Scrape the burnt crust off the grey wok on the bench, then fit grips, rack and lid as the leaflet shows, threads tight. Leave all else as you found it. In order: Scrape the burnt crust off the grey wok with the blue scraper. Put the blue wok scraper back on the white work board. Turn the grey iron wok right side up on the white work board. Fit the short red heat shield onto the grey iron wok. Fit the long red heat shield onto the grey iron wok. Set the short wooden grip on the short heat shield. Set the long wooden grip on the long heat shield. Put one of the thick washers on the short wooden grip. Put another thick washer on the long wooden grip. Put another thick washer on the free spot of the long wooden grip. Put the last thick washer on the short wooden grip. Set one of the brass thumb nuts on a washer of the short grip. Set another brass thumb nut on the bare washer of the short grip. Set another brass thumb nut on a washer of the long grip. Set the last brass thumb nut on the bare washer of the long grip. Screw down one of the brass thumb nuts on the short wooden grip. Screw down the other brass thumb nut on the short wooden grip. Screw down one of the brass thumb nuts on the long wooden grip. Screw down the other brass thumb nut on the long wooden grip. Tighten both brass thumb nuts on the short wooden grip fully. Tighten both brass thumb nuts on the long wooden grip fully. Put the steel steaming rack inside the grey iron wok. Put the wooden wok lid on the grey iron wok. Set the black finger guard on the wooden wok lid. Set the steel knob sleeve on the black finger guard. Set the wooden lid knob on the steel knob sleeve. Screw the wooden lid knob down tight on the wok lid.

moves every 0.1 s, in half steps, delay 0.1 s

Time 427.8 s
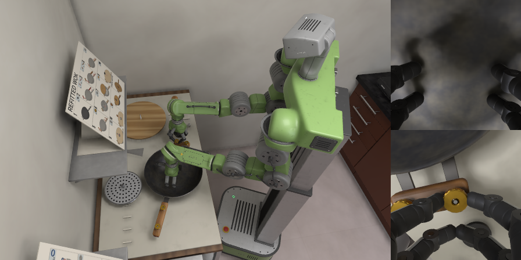C551 R480806483500600500415500553020t518482646i518518647m482507643r482493643e557739484 L473824430500600500519500598071t518543647i518457647m482457647r482543647e542745401

R501500499500512500500t500499500i500502500m500502500r500498500 Lm500499501
R496500502499474499500t500498500i500502500m500502500r500498500 Lr500500501
R492500503499442499500t500497500i500503500m500503500r500497500
R486500503500410500500m500505501r500495501 Li500501500
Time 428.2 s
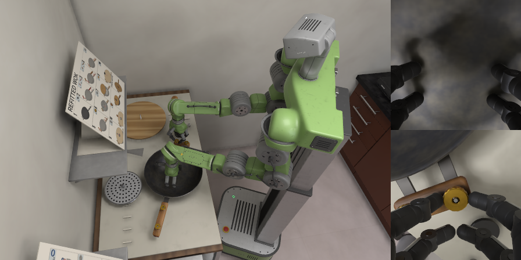C551 R480806484500600500409500542026t518479646i518521647m482509643r482491643e556739484 L473824430500600500519500598071t518543647i518457647m482457647r482543646e542745401

R484502502500388500500t500499500m500509502r500491502
R482500499500378500500m500510503r500491503 Lm500500501
R481500496500376500500m500508502r500492502e482518499 Le506508497
R481500491500376500500t500499500m500505502r500495502
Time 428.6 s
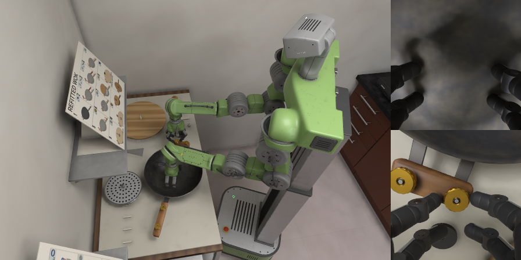C551 R477806484500600500404500473028t518478646i518522647m482518645r482482645e553740484 L473824430500600500519500598071t518543647i518457646m482457647r482543646e542745401

R484500488500376500500m500503501r500497501 Lr500500501
R488498483500376500500
R492500482500380500500t500502500i500497500m500498500r500502500
R495498485500396500500t500508500i500491500m500495500r500505500
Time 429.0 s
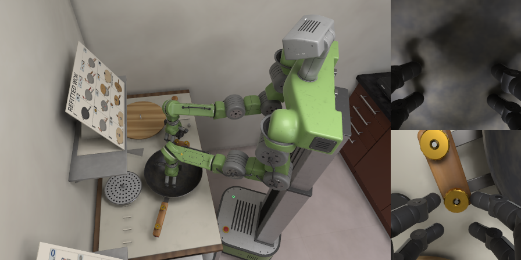C551 R473806481500600500468500405028t518478646i518522647m482521646r482479646e550744483 L473824430500600500519500598070t518543647i518457646m482457646r482543646e542745401

R498500487500418500500t500510500i500495500
R500500492500454500500t500505500i500499500m500495500r500505500
Rt500499499m500495500r500505500
R499502499t500502499i500497499m500498500r500502500
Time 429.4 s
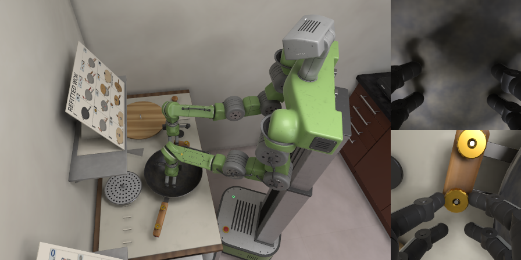C551 R473806479500600501506501400022t518482647i518520647m482515647r482485647e550745482 L473824430500600500519500598070t518543647i518457646m482457646r482543646e542745401

Rt500508497i500489496m500494497r500506497
Rt500514495i500482493m500488494r500512494 Li500501501m500500501
R500500500500506500500t500517494i500477491m500483492r500517492
R500500503500528500500i500478491m500488495r500512495
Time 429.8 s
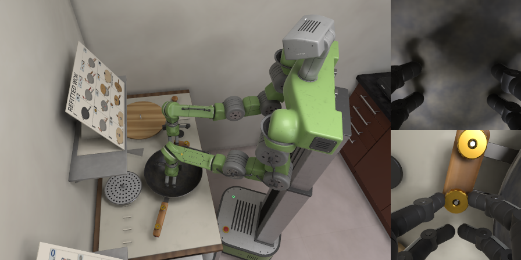C551 R473806479501600501505501400018t519484646i518518647m482506642r482494642e550745482 L473824430499600500519500598070t518543647i518457647m482457647r482543646e542745401

R500500508500558500500
R502500513500590500500t500515494
R505500515500612500500r500508496
R509500514500622500500
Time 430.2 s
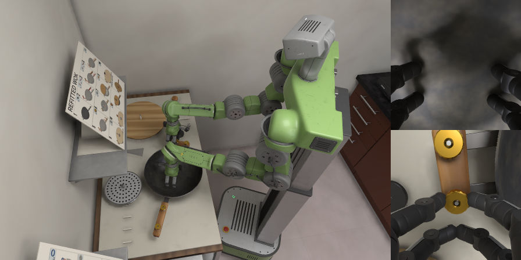C551 R474806481501600500460500408018t519484647i518518647m482506643r482494643e550744483 L473824430499600500519500598070t518543647i518457647m482457647r482543646e542745401

R512500514501624501500e514494505 Lr500499502
R514500511501624501500e516498504
R517500508500624500500
R519500504500624500500
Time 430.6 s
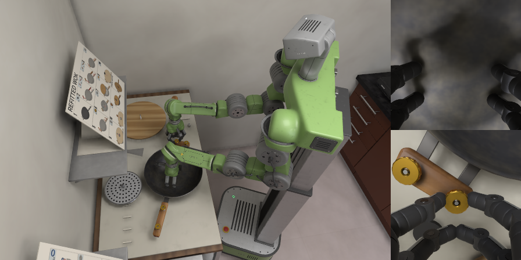C551 R477806483500600500404500471018t519484647i518518647m482506643r482494643e553742484 L473824430499600500519500598070t518543647i518457647m482457647r482543647e542744401

R518500501500622500500t500511496i500484494m500494497r500506497
R514500500501606499500t500504499i500494498m500498499r500502499
R513500498501582499500t500499500i500501500m500501500r500499500 Li500500499
R507500498500548500500t500499500i500501500m500501500r500499500
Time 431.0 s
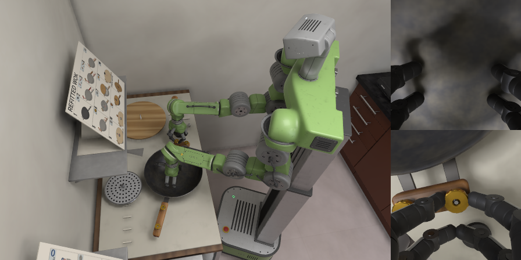C551 R480806483500600500412500547020t519483647i518519647m482506643r482493643e556739484 L473824430499600500519500598070t518543647i518457647m482457647r482543647e542744401

R503502500500514500500t500499499i500501500m500502500r500498500 Lr500498501
R497500503500474500500t500498500i500502500m500502500r500498500
R492500503500442500500t500495500i500505500m500508501r500492501 Li500499501
R486500503500410500500m500510502r500490502 Lr500499501
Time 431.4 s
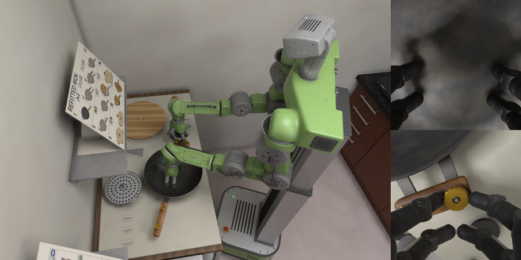C551 R480806483500600500412500548025t519481647i518521647m482509643r482491643e557739484 L473824430500600500519500598070t518543647i518458646m482456646r482543647e542744401

R483500503500388500500t500498500i500502500m500510503r500490503
R480500501500378500500i500498499m500508502r500493502 Lm500501501
R481500496500376500500r500495502
R483500489500376500500m500503501r500497501
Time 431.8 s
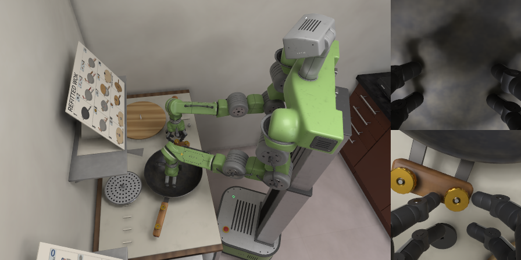C551 R476806484500600500404500473030t519477647i518523647m482520646r482480646e553741484 L473824430500600500519500598070t518543647i518457647m482456647r482543647e542744401

R484500488500376500500e486518495 Le504508498
R487500485500376500500
R491500483500380500500t500504499i500498500m500498500r500503500
R494498483500396500500t500506500i500493501m500492500r500505500 Lm500501501r500500501
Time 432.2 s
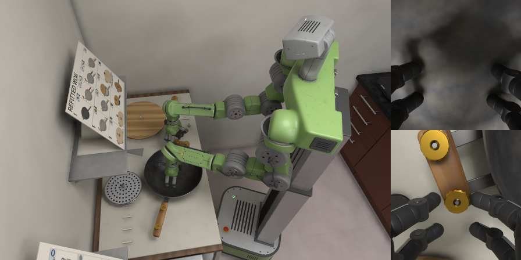C551 R473806481500600500468500405028t519478647i518522646m482522647r482479647e550744483 L473824430500600500519500598070t518543647i518457647m482457647r482543647e542744401

R500502486500418500500i500490501m500495500r500505500
R500500492500452500500t500505500i500495500m500495500r500505500 Lm500502501
Rt500500499i500500499m500495500r500505500 Li500499500
Rt500504499i500493498m500497499r500503499
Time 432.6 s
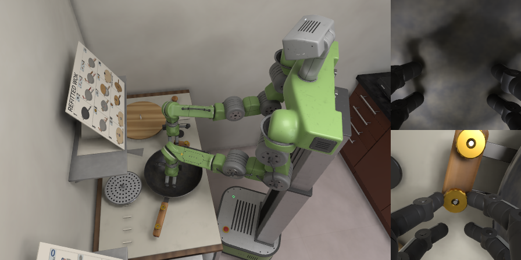C551 R473806479501600500506500400020t519482647i518518648m482516647r482484647e550745482 L473824430499600500519500598070t518543647i518458647m482457647r482543646e542744401

Rt500509497i500485495m500491496r500509496
Rt500515494i500477491m500484492r500516492 Lr500499501
R500502500t500523489i500466482m500475486r500525486
R500502500500502500500t500527486i500460477m500474484r500526484
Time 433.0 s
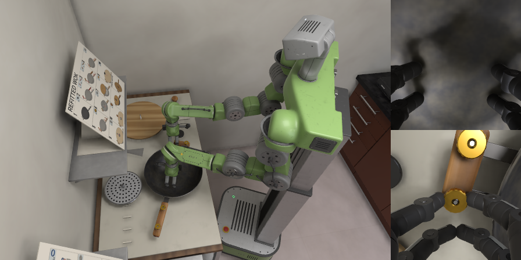C551 R473807479501600500506500400017t519484647i518517647m482505642r482494642e549745482 L473824430500600500519500598070t518543647i518458647m482457647r482543646e542744401

Li500498500
R500502500500502500500t499527486i500460476
hold
R500502500500502500500
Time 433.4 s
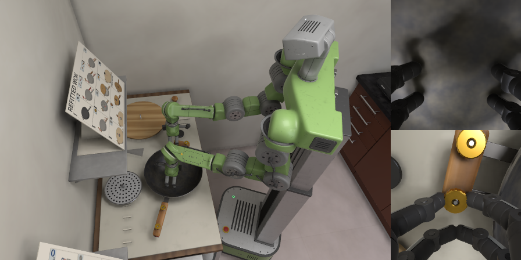C551 R473807479501600500505500400016t519484646i518516647m482505642r482495642e549745482 L473824430500600500519500598071t518543647i518457646m482457646r482543646e542744401

hold
hold
R499500501500506500500
R499500501500514500500
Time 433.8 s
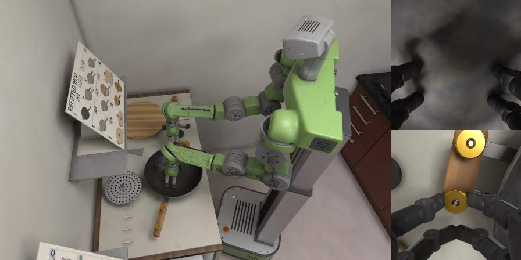C551 R473807479501600500504500400016t518484646i518516647m482505642r482495642e549745482 L473824430500600500519500598071t518543647i518456646m482457646r482543646e542744401

R499502504500526500500
R500502506500534500500
R500500506500538500500 Lr500498501
R500500506501540501500 Li500500501
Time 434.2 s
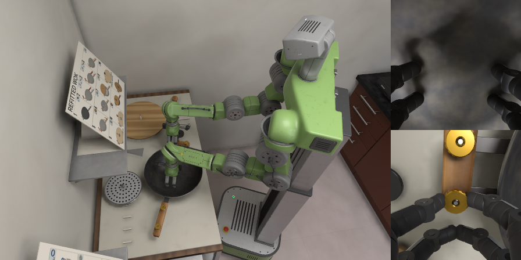C551 R473807480501600500481500402016t518484646i518516647m482505642r482495642e549744483 L473824430500600500519500598071t518543647i518456646m482457646r482543646e542744401

R502502507501540501500
R502500507500538500500
R502500507500538500500
R503502506500538500500
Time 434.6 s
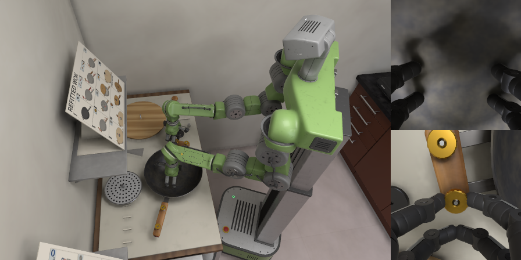C551 R474807481500600500455500411016t518484646i518516647m482505642r482495642e550743483 L473824430499600500519500598071t518543647i518457647m482457647r482543646e542744401

R503502506500540500500
R503500506500538500500
R503500506501538499500
R503500506501536499500
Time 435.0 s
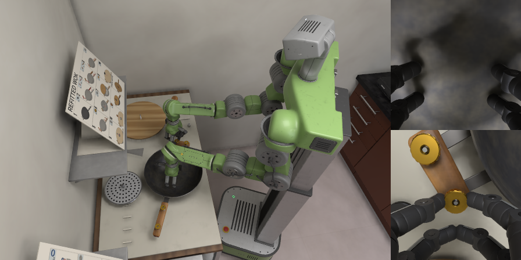C551 R474807482500600500432500426016t518484646i518516647m482505642r482495642e551743484 L473824430499600500519500598071t518543647i518457647m482457647r482543646e542744401

R503500506500528500500 Li500501500
R503502503500520500500t501527486i499460477 Lm500501501
R503500503500514500500i499460477
R501500501500512500500i499460477 Lr500497502
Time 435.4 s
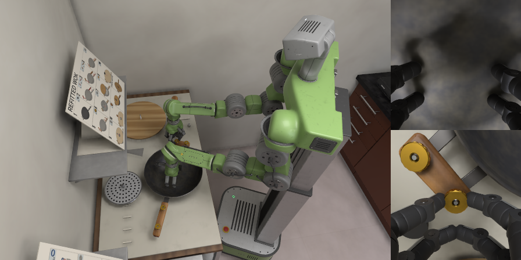C551 R475807483500600500421500439016t519484646i518517647m482505642r482495642e551742484 L473824430499600500519500598071t518543647i518457647m482457647r482544646e542744401

R501502501500512500500i499460476
R501500501501512499500i499460476
R503500503501512499500i499460476
R501500501500512500500i499460476 Lr500497501
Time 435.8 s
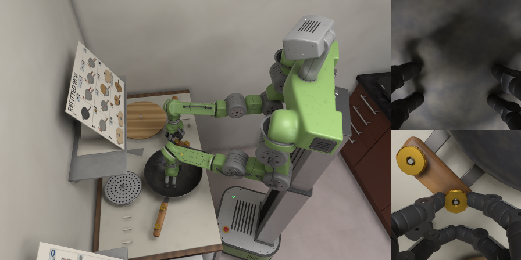C551 R475807483501600500416501446016t519484646i518517647m482505642r482495642e551741484 L473824430500600500519500598071t518543647i518457647m482457647r482543647e542744401

R501502501500514500500i499460476 Li500501500
R503500503500514500500i499460476
R503500503500512500500i499460476
R501500501500514500500i499460476
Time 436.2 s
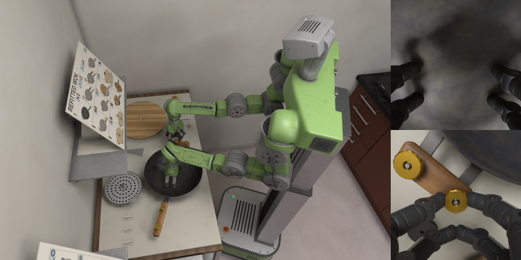C551 R476807483500600500411500454016t519484646i518517647m482505642r482495642e552741484 L473824430500600500519500598071t518543647i518457647m482457647r482543647e542744401

R503500503500522500500i499460476
R506500503501532499500i499460476e506506500 Le506508497
R506500503501538499500i499460476 Li500502500
R500500500500496500500i499460476
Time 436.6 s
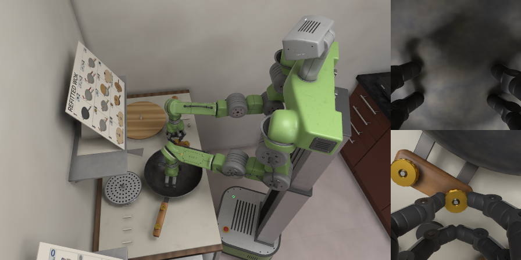C551 R476807483501600500405501469016t519484646i518517647m482505642r482495642e553741484 L473824430500600500519500598071t518543647i518457647m482457647r482543647e542744401

Ri499460476
Ri499460476
R500500500500498500500i499460476
hold
Rt499522490i499467483m500480489r500520489
